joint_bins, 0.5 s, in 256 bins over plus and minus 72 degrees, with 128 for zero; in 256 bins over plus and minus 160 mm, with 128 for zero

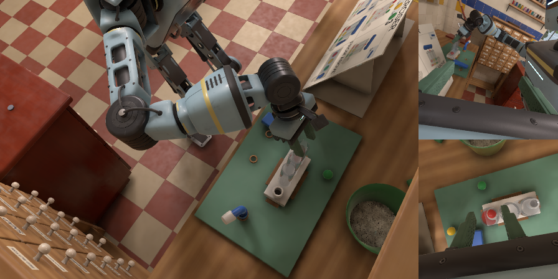R joints 119 48 -78 99 -110 84 50, 622 -261 954, 44 0 -90, 0 -100 0, 43. L joints 58 39 18 115 -51 89 -22, 404 265 1110, 4 -100 -7, -98 -5 18, 110. Torso joints 357. Base. Camera 684 -595 1674, -32 27 -91, 80 59 -11

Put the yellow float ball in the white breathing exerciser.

128 123 129 138 128 131 134 107 128 128 128 128 128 128 128 255 128 128 128 128
